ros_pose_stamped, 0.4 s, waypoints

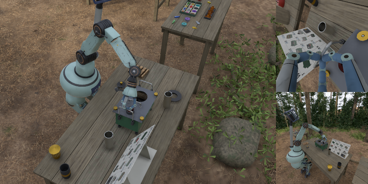R 462 -317 260, 8 -64 -76, 4 77 -64, 3, tips 0 -14 132, 7 5 132, -5 4 133. Base. Camera 955 -1329 1575, -27 65 -71, 90 42 5
pose: {position: {x: 0.4625, y: -0.3165, z: 0.2597}, orientation: {x: 0.003, y: 0.939, z: -0.341, w: 0.046}}
gripper: {position: 0.0032}
thumb: {thumb_x: 0.0000, thumb_y: -0.0140, thumb_z: 0.1323}
index: {index_x: 0.0068, index_y: 0.0046, index_z: 0.1324}
middle: {middle_x: -0.0048, middle_y: 0.0044, middle_z: 0.1334}
base: {forward: 0.0000, left: 0.0000, turn_left: 0.000}

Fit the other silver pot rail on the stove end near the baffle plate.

pose: {position: {x: 0.4621, y: -0.3174, z: 0.2311}, orientation: {x: 0.004, y: 0.939, z: -0.342, w: 0.048}}
gripper: {position: 0.0000}
thumb: {thumb_x: 0.0000, thumb_y: -0.0058, thumb_z: 0.1273}
index: {index_x: -0.0036, index_y: -0.0016, index_z: 0.1237}
middle: {middle_x: 0.0057, middle_y: -0.0038, middle_z: 0.1227}
base: {forward: 0.0001, left: 0.0000, turn_left: 0.000}
